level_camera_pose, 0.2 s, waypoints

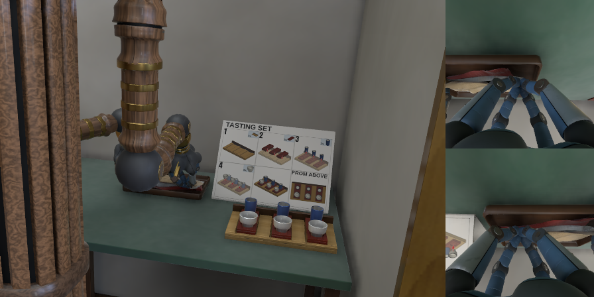R -100 570 1465, 8 87 49, -61 -35 71, 8, tips 0 -13 180, 8 -2 180, 0 14 179, -9 1 178. L -286 569 1495, 8 87 49, -79 36 -50, 2, tips 0 10 180, 11 2 180, -1 -11 180, -11 -1 181. Base. Camera 617, 2 28 96, 100 -6 0
R475643616508587549439465571008t500500500i500500500m500500500r500500500 L429642624508587549421536450002t500500500i500500500m500500500r500500500 B500500500

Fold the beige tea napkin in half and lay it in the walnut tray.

R475643616509587549439465571000t500516491i479502486m500481489r518499489 L428643623508587549421536450000t500483490i478498486m501522487r524501484
